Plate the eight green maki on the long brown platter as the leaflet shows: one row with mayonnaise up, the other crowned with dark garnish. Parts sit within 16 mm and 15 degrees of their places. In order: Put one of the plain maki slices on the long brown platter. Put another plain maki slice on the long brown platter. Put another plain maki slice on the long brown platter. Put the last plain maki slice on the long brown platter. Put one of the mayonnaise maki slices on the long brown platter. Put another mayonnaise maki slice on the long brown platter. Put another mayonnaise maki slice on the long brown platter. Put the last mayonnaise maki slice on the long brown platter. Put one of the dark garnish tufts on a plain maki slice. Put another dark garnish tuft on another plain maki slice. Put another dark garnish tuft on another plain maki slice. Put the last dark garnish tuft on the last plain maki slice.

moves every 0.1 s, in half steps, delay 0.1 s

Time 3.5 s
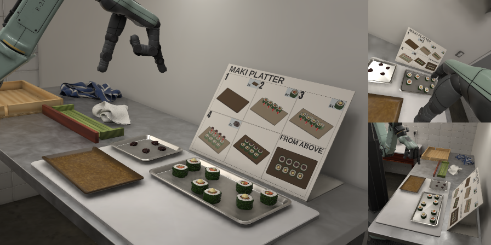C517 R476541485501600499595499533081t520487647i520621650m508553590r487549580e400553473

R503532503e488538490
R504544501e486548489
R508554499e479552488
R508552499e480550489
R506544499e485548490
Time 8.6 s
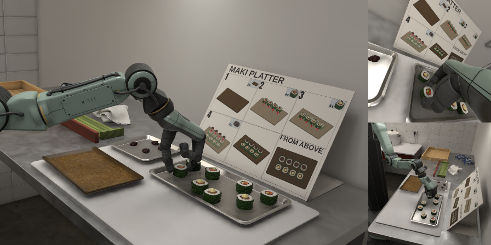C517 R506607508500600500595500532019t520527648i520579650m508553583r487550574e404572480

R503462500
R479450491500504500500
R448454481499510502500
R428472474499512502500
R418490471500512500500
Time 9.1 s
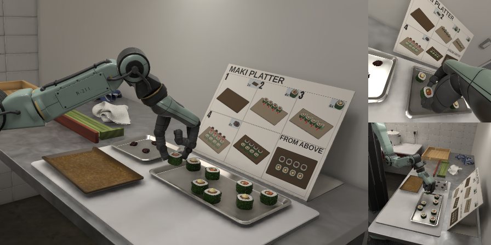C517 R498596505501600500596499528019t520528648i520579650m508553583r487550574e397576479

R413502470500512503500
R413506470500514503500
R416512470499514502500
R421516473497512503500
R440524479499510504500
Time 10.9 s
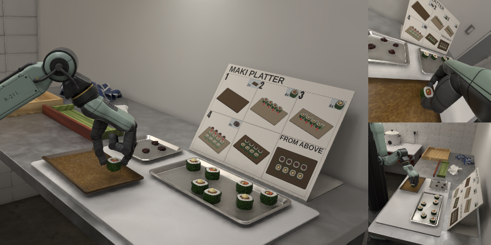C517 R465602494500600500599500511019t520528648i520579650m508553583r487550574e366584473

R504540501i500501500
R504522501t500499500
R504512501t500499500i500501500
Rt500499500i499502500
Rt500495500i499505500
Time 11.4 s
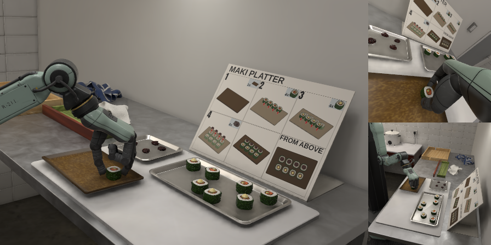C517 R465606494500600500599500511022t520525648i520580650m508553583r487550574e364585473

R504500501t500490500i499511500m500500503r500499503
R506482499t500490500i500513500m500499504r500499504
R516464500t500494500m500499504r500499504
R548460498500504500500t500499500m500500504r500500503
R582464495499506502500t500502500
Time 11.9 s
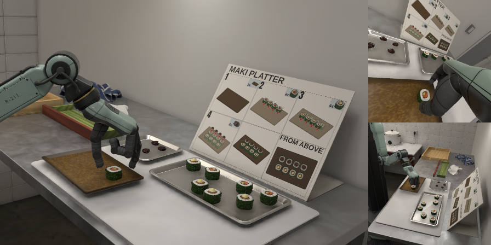C517 R469599494500600500600499510039t520515648i520595650m508552587r487548579e371584474

R604480493499508502500
R614496493500508500500
R616504495501508498500
R614504493501510498500
R616504492500510497500
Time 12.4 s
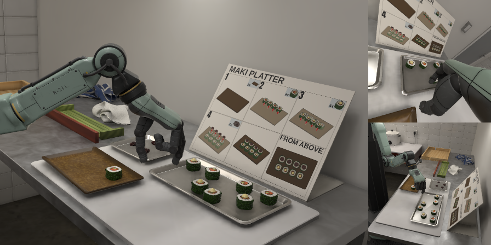C517 R498596491499600500600501502037t520517648i520595650m508552589r487549579e398576477

R617506493500510497500
R619508494500510497500
R620510493500510497500
R613524492499508502500
R602546493498508506500
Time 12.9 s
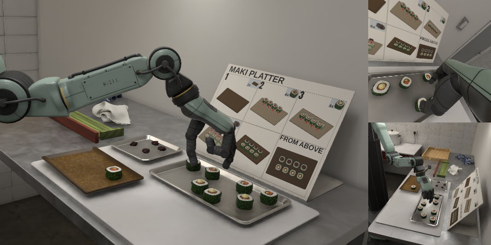C517 R529595489500600500600500494037t520517648i520595650m508552589r487549579e422560479

R580566494498508509500
R556588495498506512500
R525594498499504514500
R500586497
hold
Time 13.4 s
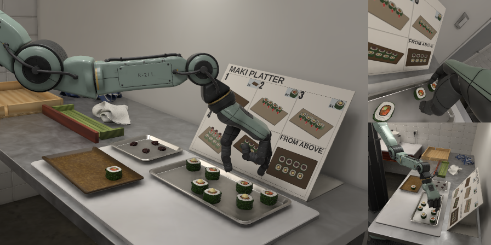C517 R544597487500600500599500490037t520517648i520595650m508552589r487549579e435546479

hold
hold
hold
R491594505497502516500t500502500i500497500
R491620508498502519500t500505500i500495500
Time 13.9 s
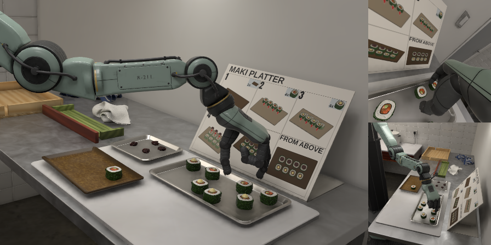C517 R544600488500600500599500489036t520518648i520594650m508552589r487549579e435546480

R485630506496500520500i500495500
R474636500497500523500t500504500i500495500
R467634496t500503500i500494500
R463626495t500503500i500494500
Rt500503500i500494500
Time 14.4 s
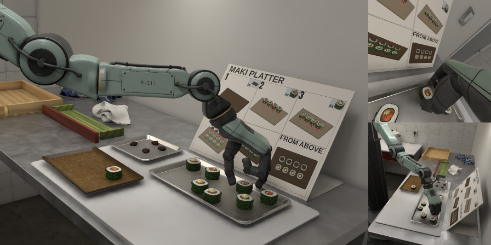C517 R546607489501600500599499489026t520524648i520585650m508552589r487549579e437543480

R463614495t500504500i500494500
Rt500504500i501494500
Rt500504500i501494500
Rt500501500i500496499
Rt500503499i500496498m500500497r500500497
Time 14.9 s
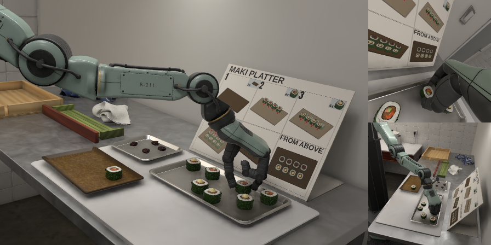C517 R545608489501600500599499489020t520527649i521580651m508552589r487549579e437543480

Rm500500496
Rt500506499i500495499r500500496
Rm500500497r500500497
hold
R470604496
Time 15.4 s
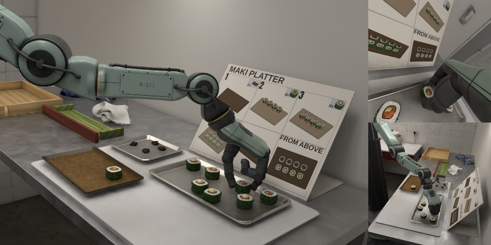C517 R545608489500600500599500489019t519528648i520579650m508552584r487549574e437543480

R470602496
hold
hold
R474564497498500522500t501504500m500500499r500501499
R476526498498500519500
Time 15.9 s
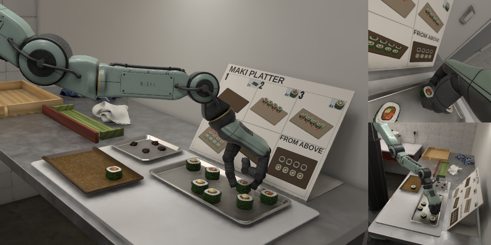C517 R546605489501600500599499489018t519528648i520578650m508552583r487549574e437543480

R459510502497500513500
R441506508498500509500
R430500512499500507500
R420494515499500504500
R409490516499498502500
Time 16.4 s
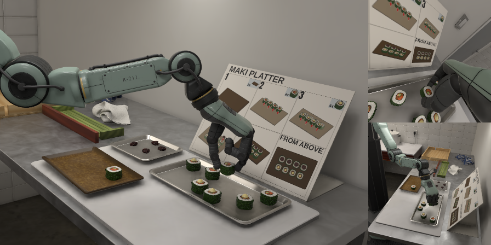C517 R530596491500600500599500489018t520528649i520578650m508552583r487550573e422559481

R401494517
R396500516502500501500
R395506517
R395504517
R396504516
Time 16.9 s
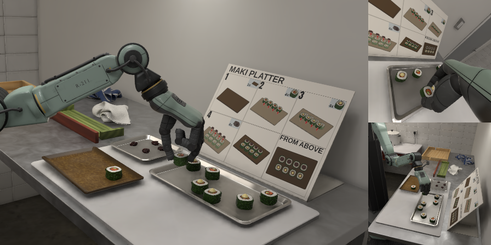C517 R500595496502600500599498490018t520528649i520578650m508552583r487550573e398575480

R396504516499498504500
R395504517
R397506518
R398510517
R405514515
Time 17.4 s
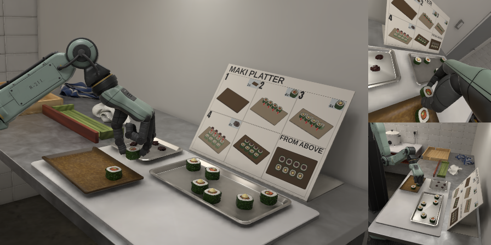C517 R470595501501600500600499491018t520528649i520578650m508552583r487550573e375583478

R426524511
R451530509
R478522505
hold
hold
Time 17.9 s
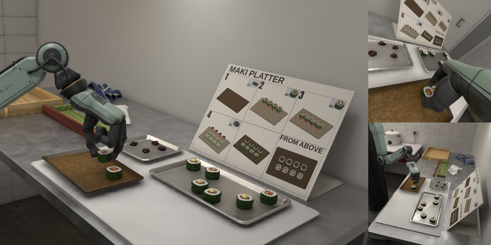C517 R458599503500600500600500491018t520528649i520578650m508552583r487550573e363585475

hold
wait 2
R503506503
R502508504
R502508504500498500500
hold
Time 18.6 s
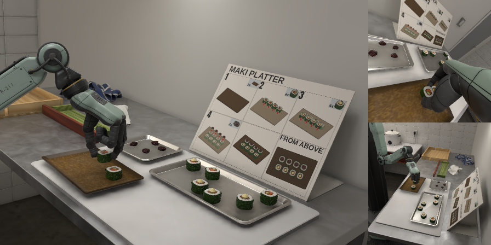C517 R458599503500600500600500491018t520528649i520578650m508552583r487550573e363585475

hold
R503526500t501503500i500498500
R503544500t500501500i500499500
R503538500t500499500i500500499
R504522501i500501500
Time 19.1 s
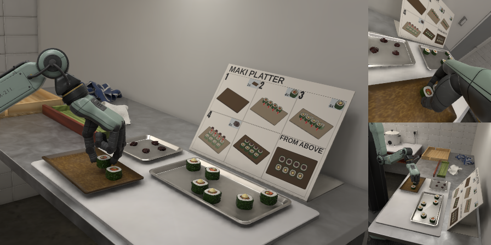C517 R457605503500600500600500492018t520528649i520579650m508552583r487550573e361585474

R503512503t500499500i500501500
Rt500499500i500501500
Rt500497500i499503500
R504500501t500493500i499509500m500500502r500499502
R504484501t500491500i499512500m500500503r500499504
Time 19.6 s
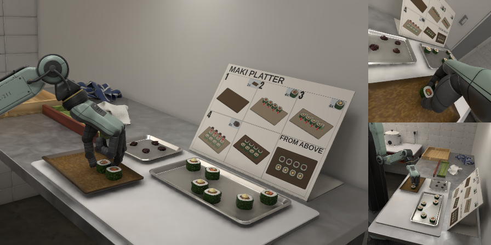C517 R457606503500600500600500492023t519525649i520582650m508552583r487550573e361585473

R512470502t500492500i500511500r500499505
R537464502t500496500i500506500m500500504
R567464504t500499500m500500504r500500502
R589478506500502500500t500501500
R599494506r500500501
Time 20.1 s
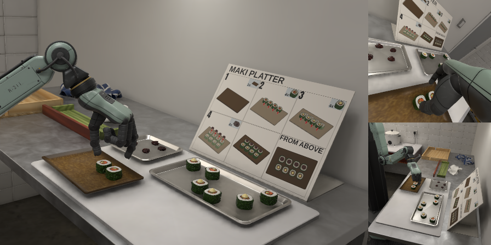C517 R467596503500600500600500491038t519517649i520594650m508552589r487548579e375583478

R601502506
R601504506
R603506504500502500500
R604506506
R606506507
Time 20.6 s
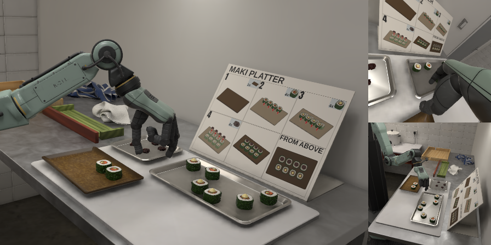C517 R494596504498600500599502490037t519518649i520594650m508552589r487548580e397575483

R606506507
R604508506
R601512506500502497500
R584528505
R560544503499502502500
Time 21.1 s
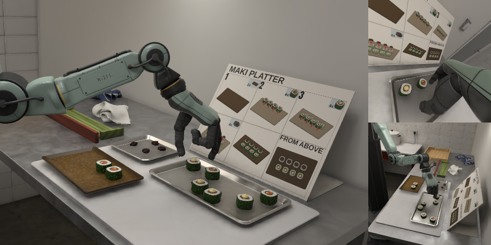C517 R520595504499600500599501489037t519518649i520594650m508552589r487548580e417563486

R530542501
hold
R502530501
hold
hold
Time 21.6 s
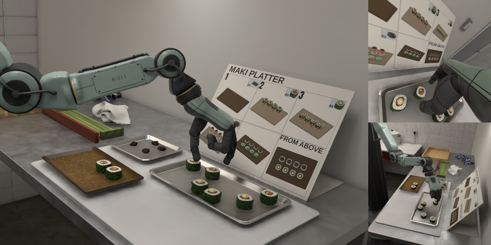C517 R525598504500600500599500489037t519518649i520594650m508552589r487548580e419561486

hold
R511540509t500504500i500496500
R514558514499500504500t500505500i500495500
R512564510498500506500t500505500i500495500
R506566502t500504500i500495500
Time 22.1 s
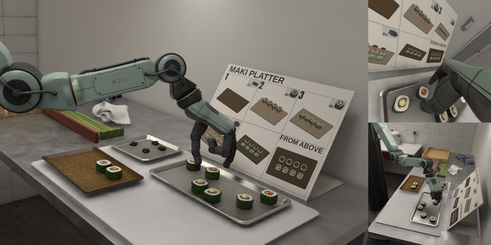C517 R527602506500600500599500489031t520521649i520590650m508552589r487548580e420560487

R500562500t500504500i500495500
R498552499t500504500i500495500
Rt500505500i500495500
Rt500505500i501494500
Rt500505500i501494500
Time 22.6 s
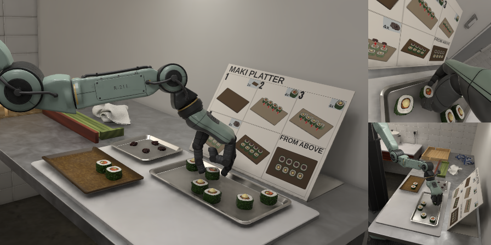C517 R527607506500600500599500489021t520528649i520583650m508552589r487548580e420560487

Rt500505500i501494500
R500534500t500504499i500496499m500500499r500500499
Rm500500497r500500497
Rm500500496r500500496
Rm500500496
Rm500500497r500501497
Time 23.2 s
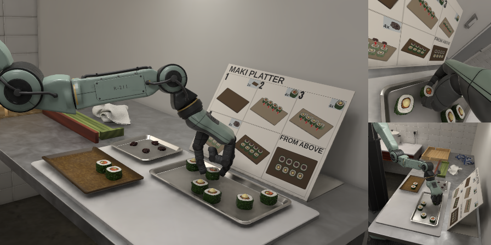C517 R527608506500600500599500489017t520530649i520580650m508553586r487549576e420560487

hold
R501532498t500504499i500496499m500500498
R501530498
hold
hold
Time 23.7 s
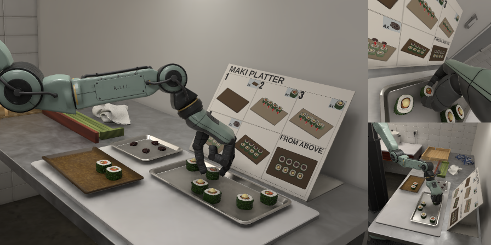C517 R527607506500600500599500489016t520531648i520579650m509553582r487549574e420560487

hold
R500500500
R494468501499498504500
R466458503500490503500
R432460506500482500500
R408474507500478500500
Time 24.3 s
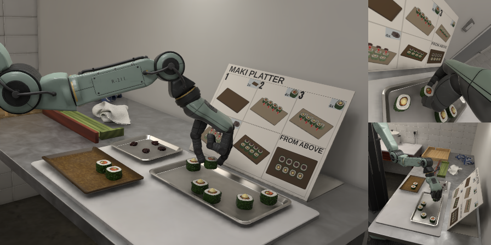C517 R521598507500600500600500494016t520531648i520579650m509553582r487549574e414565486

R400488508499476502500
R397502508500476503500
R396506507500476503500
R396506507500476503500
R394504509500474503500
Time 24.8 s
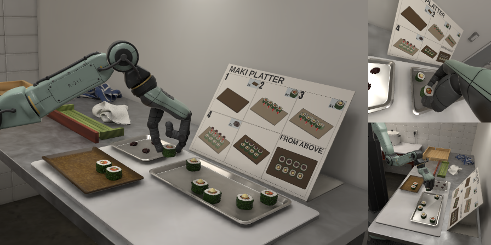C517 R492595509501600500599499516016t520531648i520579650m509553582r487549574e391578481

R394504509500474503500
R396504507499476504500
R396508507499476504500
R398512507500476503500
R417522507502478504500
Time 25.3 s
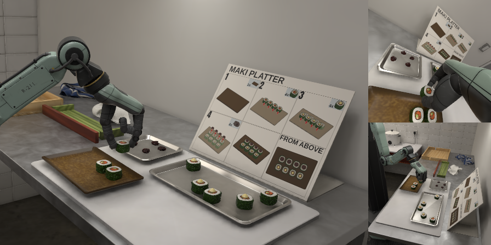C517 R461595511501600499592499538016t520531648i520579650m509553582r487549574e368584475

R441530506500484503500
R471524504500490503500
hold
R504506501
hold
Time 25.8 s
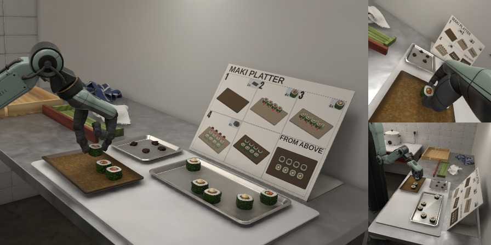C517 R450599512500600500588500548016t520531648i520579650m509553582r487549574e360585473

hold
hold
R504506501
R504508501
hold
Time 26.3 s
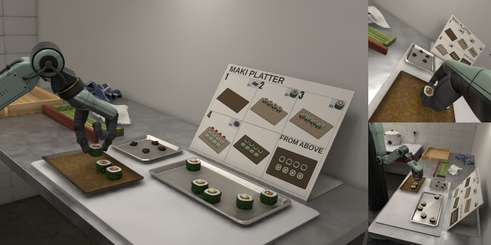C517 R450599512500600500588500548016t520531648i520579650m509553582r487549574e360585473

hold
hold
R502528501t500502500i500498500
R500546503t500501500i500499500
R500540503t500499500i500501500
R503522503
